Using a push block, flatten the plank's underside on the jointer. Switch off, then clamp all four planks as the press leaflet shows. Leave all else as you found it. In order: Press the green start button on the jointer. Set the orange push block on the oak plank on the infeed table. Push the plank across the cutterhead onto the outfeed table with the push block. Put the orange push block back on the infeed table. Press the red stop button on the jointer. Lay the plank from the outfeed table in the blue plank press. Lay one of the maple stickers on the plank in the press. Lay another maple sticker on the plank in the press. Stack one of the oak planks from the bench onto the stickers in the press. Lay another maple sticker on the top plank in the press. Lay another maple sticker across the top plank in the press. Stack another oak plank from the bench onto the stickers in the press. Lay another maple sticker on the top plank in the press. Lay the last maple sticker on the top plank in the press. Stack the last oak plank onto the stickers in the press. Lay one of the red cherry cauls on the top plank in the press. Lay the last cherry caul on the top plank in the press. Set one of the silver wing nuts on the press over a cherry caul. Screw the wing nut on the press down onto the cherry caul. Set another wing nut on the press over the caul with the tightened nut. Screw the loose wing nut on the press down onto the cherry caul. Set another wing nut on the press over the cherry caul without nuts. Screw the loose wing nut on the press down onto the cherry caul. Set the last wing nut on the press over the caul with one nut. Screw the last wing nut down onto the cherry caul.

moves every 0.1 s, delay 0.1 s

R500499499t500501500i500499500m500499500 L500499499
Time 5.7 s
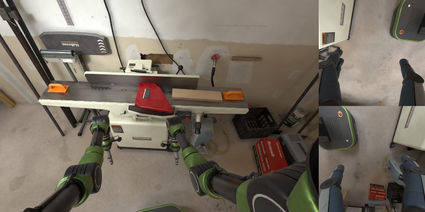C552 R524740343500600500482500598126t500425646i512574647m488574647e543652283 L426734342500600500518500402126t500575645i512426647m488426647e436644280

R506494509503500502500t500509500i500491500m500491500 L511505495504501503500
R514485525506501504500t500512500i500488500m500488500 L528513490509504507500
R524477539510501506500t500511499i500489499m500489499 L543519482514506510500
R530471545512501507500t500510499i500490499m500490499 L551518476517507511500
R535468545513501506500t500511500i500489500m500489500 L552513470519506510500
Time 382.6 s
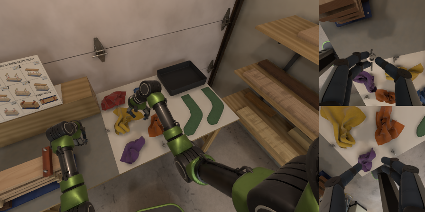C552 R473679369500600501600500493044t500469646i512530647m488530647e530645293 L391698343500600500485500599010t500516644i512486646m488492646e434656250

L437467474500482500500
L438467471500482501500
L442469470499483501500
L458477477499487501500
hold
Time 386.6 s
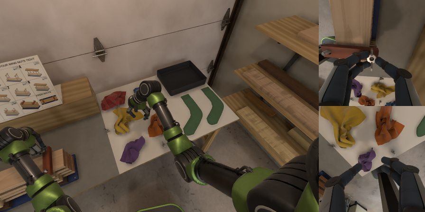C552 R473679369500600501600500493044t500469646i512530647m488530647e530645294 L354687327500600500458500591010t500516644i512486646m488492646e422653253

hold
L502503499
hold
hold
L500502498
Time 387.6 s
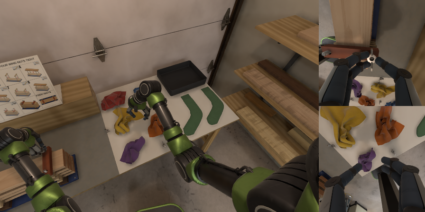C552 R473679369500600500600500493044t500469646i512530647m488530647e530645293 L354687326499600500458500591009t500516644i512486646m488493646e422653252

L504501500
L504501501
L503501502
L502501502
L500501502
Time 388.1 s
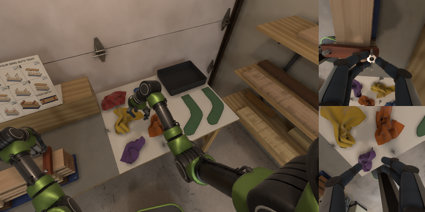C552 R473679369500600501600500493044t500469646i512530647m488530647e530645294 L354687327500600500458500591010t500516644i512486646m488492646e422653253

L498499501
L497498499
L497498497i500513495
L498498496
L499498496
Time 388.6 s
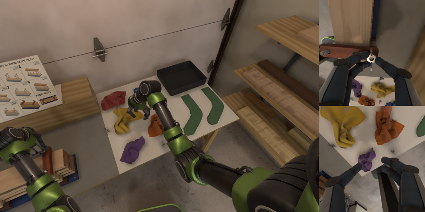C552 R473679369500600501600500493044t500469646i512530647m488530647e530645294 L354688327500600500458500591010t500515644i512486646m488492646e422653253

L500499497
L501500498
L501500499
L501501499
hold
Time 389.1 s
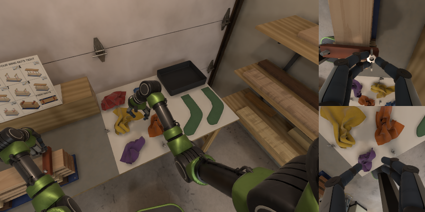C552 R473679369500600501600500493044t500469646i512530647m488530647e530645293 L354688327500600500458500591010t500515644i512486646m488492646e422653253

hold
hold
hold
L500501498t500485494i500517493m500511496
L500503498t500483492i500518491m500512495
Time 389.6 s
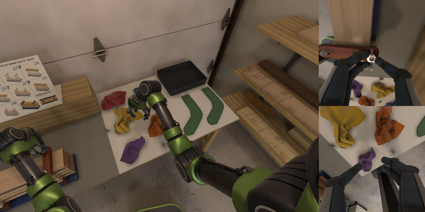C552 R473679369500600500600500493044t500469646i512530647m488530647e530645293 L354688327500600500458500591009t500515644i512486646m488492646e422653253

L500505498t500482492i500519491m500513495
L500505498500503500500m500512495
L500504498500519500500
L500502498500538500500
L500501497500553500500
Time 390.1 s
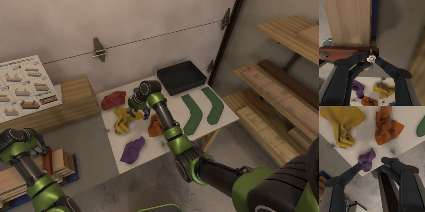C552 R473679369500600500600500493044t500469646i512530647m488530647e530645293 L354690327500600499473501596008t500515644i512487646m488493646e421653253

L499501497501561500500
L499501498501563500500
L499500498501561500500
L499500499501545500500
L499500499501527499500
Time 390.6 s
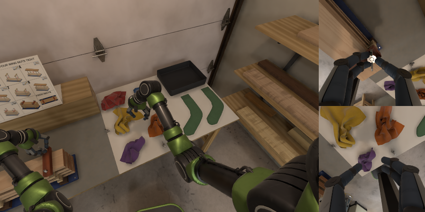C552 R473679369500600501600500493044t500469646i512530647m488530647e530645294 L354690327499600500549501587008t500515644i512487645m488493646e412649258

hold
hold
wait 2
Lt500486494i500513494m500508496
Lt500495499i500505499m500503499
Lt500501500i500499500m500499500
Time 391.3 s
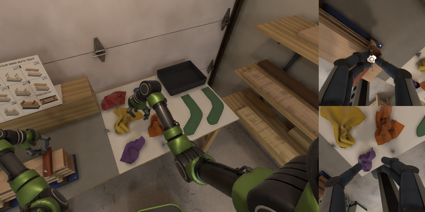C552 R473679369500600501600500493044t500469646i512530647m488530647e530645294 L354690327500600500557500582011t500517645i512486646m488492646e410648259

Lt500502500i500498500m500498500
Lt500503500i500497500m500497500
Lt500503500i500496500m500496500
L500500500t500513500i500488500m500479500
Lt500514500i500486500m500473499
Lt500509501i500489501m500479500
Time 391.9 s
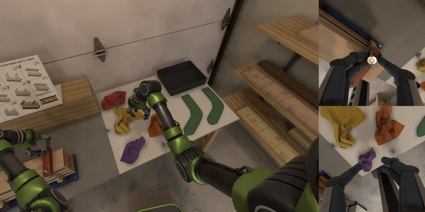C552 R473679369500600501600500493044t500469646i512530647m488530647e531645293 L354690327500600500557500582037t500529645i512475646m488475646e411648258

Lm500493500
hold
L501497497m500503500
L499496496
L498494495
L498493495
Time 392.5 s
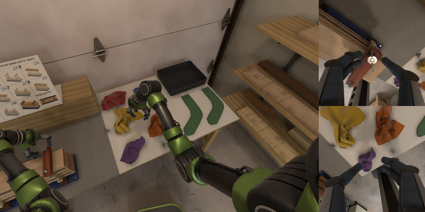C552 R474679369500600501600500493044t500469646i512530647m488530647e531645293 L354690326500600500557500582046t500532646i512470647m488469646e411648258

L499493494
L499493494
L503495492
L506497491
L508499487
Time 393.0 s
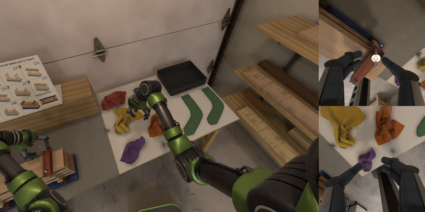C552 R474679369500600501600500493044t500469646i512530647m488530647e531645293 L353688324500600500557500582045t500532646i512470647m488469646e411648257

L506499483
L501499480
L495499479
L488499481
L483499486t500498499
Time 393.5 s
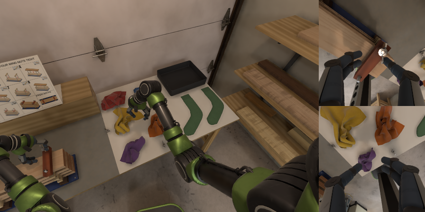C552 R473679369500600500600500493044t500469646i512530647m488530647e531645293 L353688318500600500557500582048t500534646i512470647m488469646e412650254

L479499494t500497499
L478499503t500496499
L480499512t500495499
L486500519
L495499523
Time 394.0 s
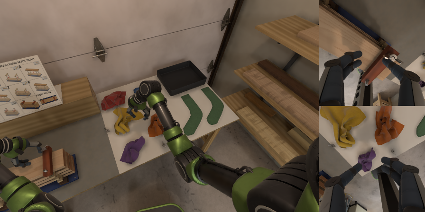C552 R473679369500600501600500493044t500469646i512530647m488530647e530645294 L346688317501600500558500582045t500532645i512470647m488469646e406646257

L504499523
L514499519
L520499514t500504501
L524499505
L526500496t500507502
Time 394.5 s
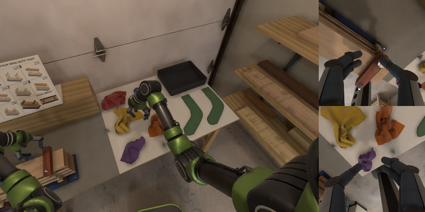C552 R474679369500600501600500493044t500469646i512530647m488530647e531645294 L349688324500600500557500582040t500527644i512470647m488469646e408646259

L522500487t500508502
L516500480t500508501
L506500476
L497500476
L488499481t500498500
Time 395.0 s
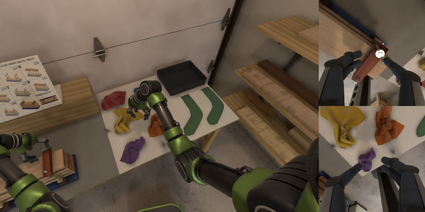C552 R474679369500600500600500493044t500469646i512530647m488530647e530645293 L354688319500600500557500582051t500537646i512470647m488469646e413650254

L482499487t500496500
L479499496t500495500
L479499504t500493499
L480499513t500492499
L483500522t500494499
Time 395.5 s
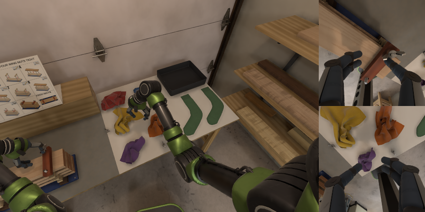C552 R473679369500600501600500493044t500469646i512530647m488530647e529645294 L347688316501600500558499581048t500534646i512470647m488469646e406647256

L494500524t500495499
L504499524
L515499518
L522498513t500504501
L525499503t500506502
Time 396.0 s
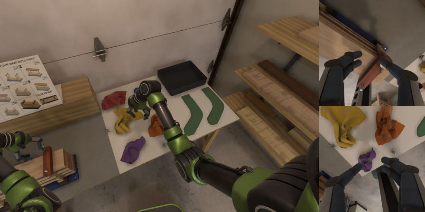C552 R474679369500600501600500493044t500469646i512530647m488530647e531645294 L348688324500600500557500582039t500526644i512470647m488469646e407646259

L526500495t500507502
L521500486t500507502
L515500480t500507501
L505499476t500504500
L496499476
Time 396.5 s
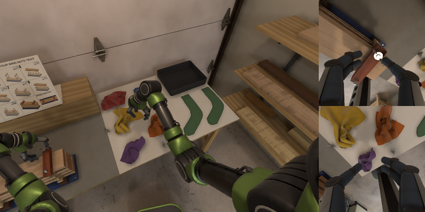C552 R474679369500600500600500493044t500469646i512530647m488530647e531645293 L354688320500600500557500582049t500535646i512470647m488469646e413650254

L487499482t500499500
L482500488t500497500
L479500497t500495499
L479499505t500493499
L480499515t500492499
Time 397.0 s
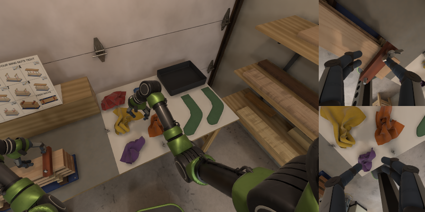C552 R473679369500600501600500493044t500469646i512530647m488530647e530645294 L348688316501600500558499581048t500535646i512470647m488469646e408648255

L486500522t500495499
L496500524t500496499
L505499523
L515499518t500501501
L522498512t500504501
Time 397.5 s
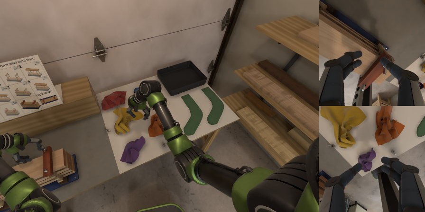C552 R474679369500600501600500493044t500469646i512530647m488530647e531645294 L346689323501600500558500582040t500527644i512470647m488469646e406645259

L525499503t500506502
L526500494t500507502
L521499485t500507502
L515500479t500507501
L504499476
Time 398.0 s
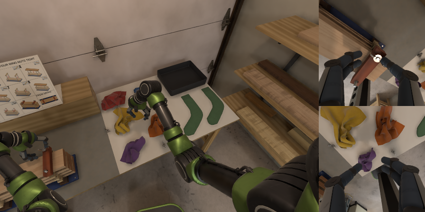C552 R474679369500600500600500493044t500469646i512530647m488530647e531645293 L354688321500600500557500582048t500534646i512470647m488469646e412649255

L495499476
L486499482t500498499
L480499488
L478499498t500495499
L478498507t500493499
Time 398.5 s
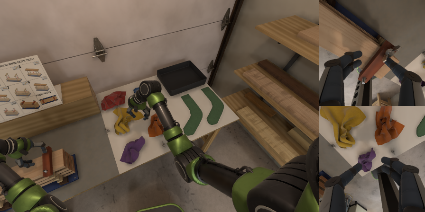C552 R473679369500600501600500493044t500469646i512530647m488530647e530645293 L350689315501600500558499582052t500538646i512470647m488469646e410649254

L481498516t500493499
L487499522
L493499518t500496500
Lt500499500
Lt500502501
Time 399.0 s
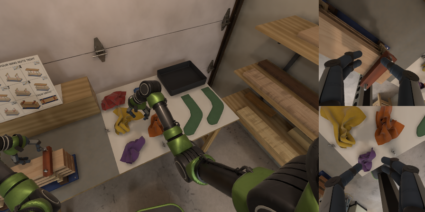C552 R473679369500600501600500493044t500469646i512530647m488530647e531645294 L344689320501600500558500582041t500527644i512470647m488469646e405645258

Lt500504501
Lt500505501
L502499502t500506501
Lt500507501
Lt500508501
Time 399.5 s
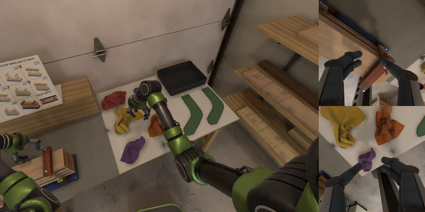C552 R474679369500600501600500493044t500469646i512530647m488530647e531645294 L344689321500600500558500582042t500528645i512470647m488469646e405645259

L504499505
L506499509t500507501
L509499512t500507501
L511499512
L511499510t500508501
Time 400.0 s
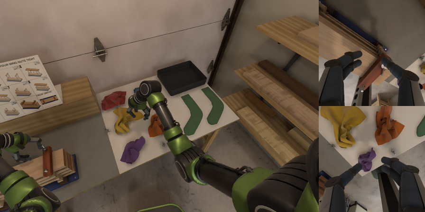C552 R474679369500600501600500493044t500469646i512530647m488530647e531645294 L345689323500600500557500582044t500530645i512470647m488469646e406645260

hold
hold
Lt500509501
hold
Lt500509501
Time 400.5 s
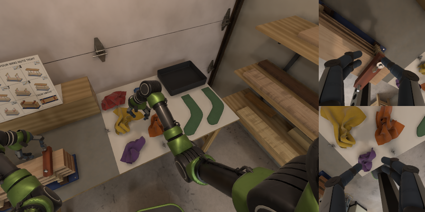C552 R474679369500600501600500493044t500469646i512530647m488530647e531645294 L347689325500600500557500582045t500531645i512470647m488469646e406645260

hold
hold
L507499502
L511499503
L515499503
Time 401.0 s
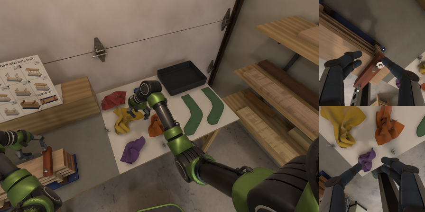C552 R474679369500600501600500493044t500469646i512530647m488530647e531645294 L347689325500600500557500582046t500532646i512470647m488469646e407645260

L517499502
L515499501
L512499500
L509499500t500509501
hold
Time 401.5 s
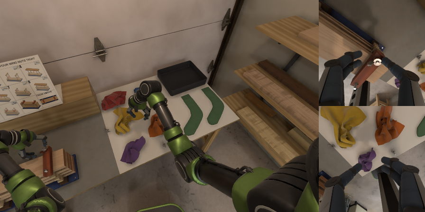C552 R474679369500600501600500493044t500469646i512530647m488530647e532645293 L351689325500600500557500582046t500532646i512470647m488469646e410647259

Lt500509500
hold
hold
L510499499
L513499496
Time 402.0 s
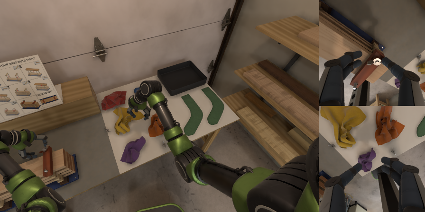C552 R474679369500600501600500493044t500469646i512530647m488530647e532645293 L351689325500600500556500583046t500532645i512470647m488469646e410647258

L514499496
Lt500508501
hold
L510499498
hold
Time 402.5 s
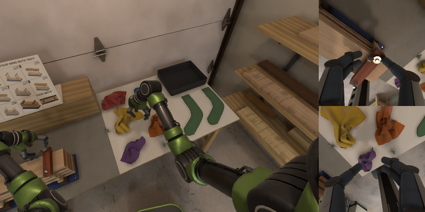C552 R474679369500600500600500493044t500469646i512530647m488530647e532645293 L353688324499600500556500583047t500533646i512470647m488469646e412648257

hold
Lt500506501
hold
L505499500
L500500502t500505500
L496500503
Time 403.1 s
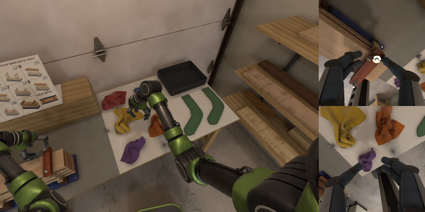C552 R474679369500600500600500493044t500469646i512530647m488530647e532645293 L353688324500600500556500583048t500534646i512470647m488469646e411648257

L491499502t500503500
L490485501t500501500
L492467501t500496500
L496463500t500495500
L499473499
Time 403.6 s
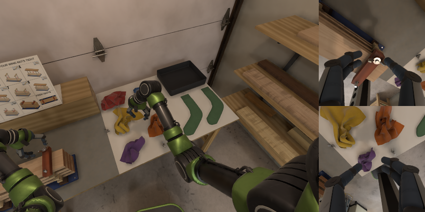C552 R473679369500600500600500493044t500469646i512530647m488530647e531645293 L349683325500600500557500582050t500536646i512470647m488469646e406645260

hold
L502494499
hold
hold
R513515498500496499500t500502500i500498500m500497500
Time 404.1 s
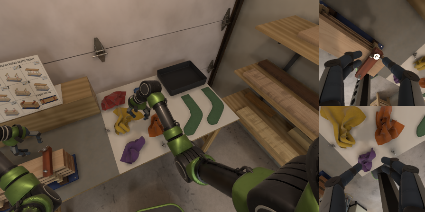C552 R474679369500600501600500493044t500469646i512530647m488530647e531645293 L348679325500600500557500582047t500533646i512470647m488469646e405645261

R525530497500491497500t500505500i500495500m500495500
R535544495500487496500t500505500
R539548493500486496500t500503499m500497499
R540550490500485497500t500502500
R540550488500485498500t500501500m500499500
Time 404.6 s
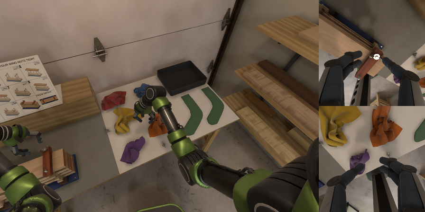C552 R484692368504600501600496506034t500474645i512525647m488525647e536648290 L348679325500600500557500582047t500533646i512470647m488469646e405645261

R539550485500484499500
R538550482499484500500
R536550479499484502500
R535549476499485503500
R534549473499485504500
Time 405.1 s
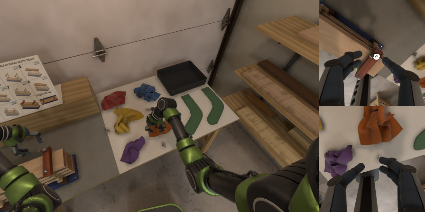C552 R498712362504600501596496527033t500474645i512525647m488524647e542652283 L348679325500600500557500582047t500533646i512470647m488469646e405645261

R531545471499485504500
R522533477499489503500
hold
hold
R502502498
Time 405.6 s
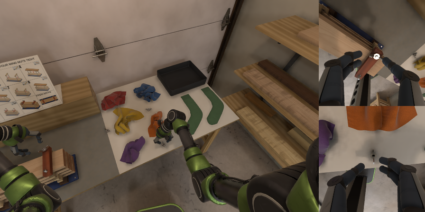C552 R507726353500600500591500542033t500474645i512525647m488524647e545654279 L348679325500600500557500582047t500533646i512470647m488469646e405645261

hold
hold
R503506503500502500500
R505514506500504500500
R505519506
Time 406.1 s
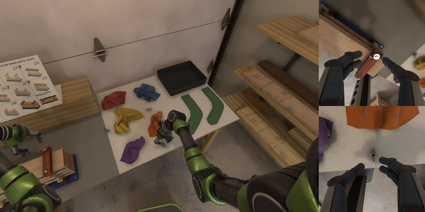C552 R508728354500600500591500541033t500474645i512525647m488524647e546654279 L348679325500600500557500582047t500533646i512470647m488469646e405645261

R504520504
R502520501
R501521500
R501521499
R501519499
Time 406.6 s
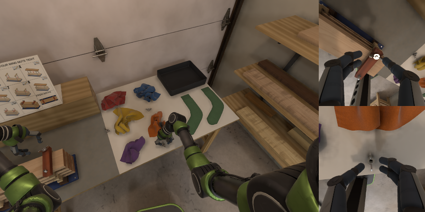C552 R509736355500600500592500539033t500474645i512525647m488524647e545652283 L348679325500600500557500582047t500533646i512470647m488469646e405645261

R501513499
R501507499
hold
R501501499
hold
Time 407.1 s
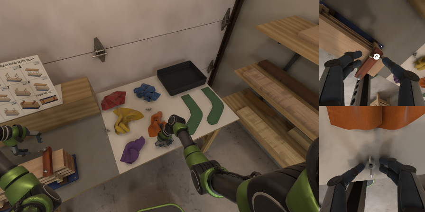C552 R508740355500600500592500539033t500475645i512525647m488524647e545652284 L348679326500600500557500582047t500533646i512470647m488469646e405645261

hold
Rt500504500i500496500m500496500
Ri500495500m500495500
Rt500504500i500495500m500495500
Rt500504500i500495500m500495500
Rt500504500i500495500m500495500
Rt500504500i500495500m500495500
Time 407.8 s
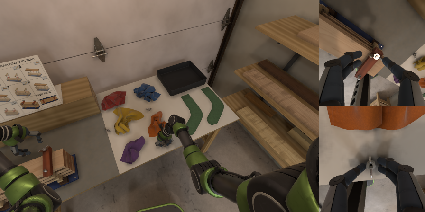C552 R508740355500600500592500539023t500479645i512519647m488519647e545652284 L348679326500600500557500582047t500533646i512470647m488469646e405645261

Rt500505500i500495500m500495500
Ri500495500m500495500
Rt500505500i500495500m500495500
R502501499500501500500t500501500i500495500m500495500
Rt500503499i500498499m500498499
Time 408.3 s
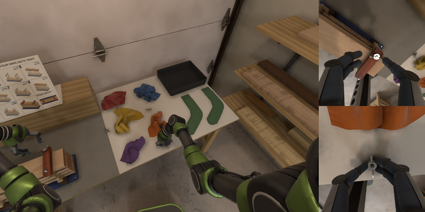C552 R508740355500600500592500539014t500482646i512513647m488513647e545652284 L348679326500600500557500582047t500533646i512470647m488469646e405645261

Rt500508497i500495498m500495498
Rt500513494i500492496m500492496
Rt500514494i500491496m500491496
Ri500491496m500491496
Rt500511496
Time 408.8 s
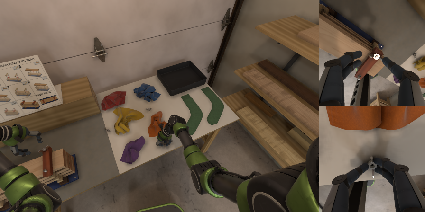C552 R509740355500600500592500538011t500485644i512512646m488513646e545652284 L348679325500600500557500582047t500533646i512470647m488469646e405645261

hold
hold
R499486495497500500500
R495471491495499499500
R482459492492497498500
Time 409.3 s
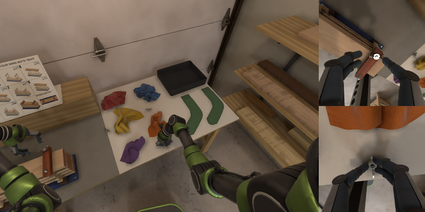C552 R508738355500600499592500538011t500485644i512512646m488513646e545652283 L348679325500600500557500582047t500533646i512470647m488469646e405645261

R467456494492495497500
R455456499493493497500
R449457503496492498500
R446457505498492499500
R446458506500492500500
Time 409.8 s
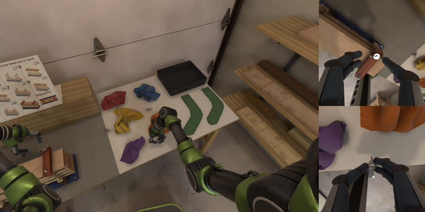C552 R492720354505599490589500546011t500485644i512512646m488513646e538649288 L348679325500600500557500582047t500533646i512470647m488469646e405645261

R446458504501492500500
R446458503502493501500
R447457501502493501500
R447456500503493502500
R447456499503493502500
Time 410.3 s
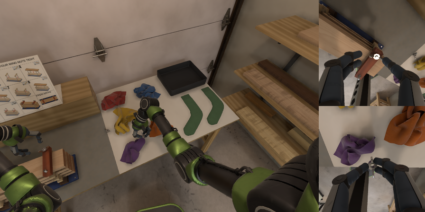C552 R472705355505600493584500554011t500485644i512512646m488513646e527644295 L348679325500600500557500582047t500533646i512470647m488469646e405645261

R447456497503493503500
R448456494503494503500
R449455492503494503500
R449455490503494503500
R452456489503494503500
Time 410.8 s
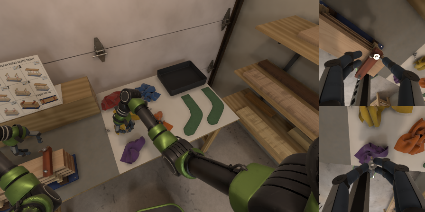C552 R451688354503600497579500561011t500485644i512512646m488513646e516637298 L349679325500600500557500582047t500533646i512470647m488469646e406645260

R466468491502496503500
R481481494
hold
hold
hold
